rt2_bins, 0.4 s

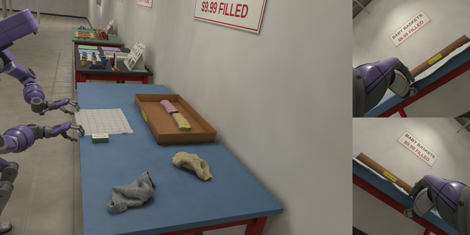R 506 -149 -9, 79 0 -62, 62 1 79, 40, tips 15 20 124, 21 75 126, 4 75 125, -13 74 122. L 496 176 -1, 79 1 -61, -61 -1 -79, 17, tips 15 -31 124, 20 -63 125, 4 -63 126, -13 -63 122. Base. Camera 480 -1549 694, 35 86 -37, 94 -32 12

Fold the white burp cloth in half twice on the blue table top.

0 120 127 128 128 128 128 153 128 128 128 128 128 128 128 127 128 128 128 128 126 128 128 128 128 128 217 128 128 128 129 128 127 128 128 128 128 128 128 128 128 128
